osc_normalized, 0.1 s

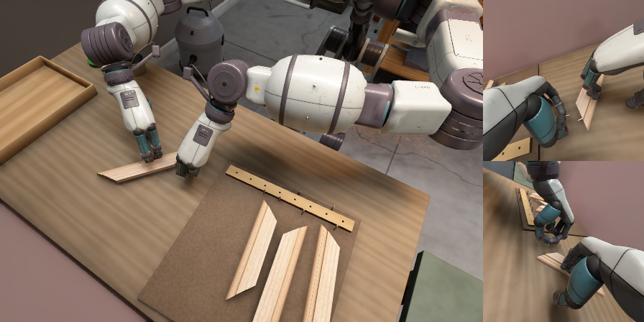R 817 -268 33, 1 5 -100, 61 79 4, 52, tips 21 22 153, 30 94 155, 6 94 154. L 804 -143 22, -9 -22 -97, -98 -16 12, 0, tips 23 -49 133, 29 -65 135, 9 -55 80. Base. Camera 1097 162 640, -49 -28 -83, -53 85 3

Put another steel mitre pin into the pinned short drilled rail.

[0.000, 0.000, 0.000, 0.000, 0.000, 0.000, 0.05, 0.000, 0.000, 0.000, 0.000, 0.000, 0.000, 0.000, 0.000, 0.000, 0.000, -0.011, -0.027, 0.000, 0.000, 0.000, 1.00, -0.002, 0.013, 0.007, -0.001, -0.012, 0.007, 0.000, -0.002, 0.011, 0.000, 0.000, 0.000]
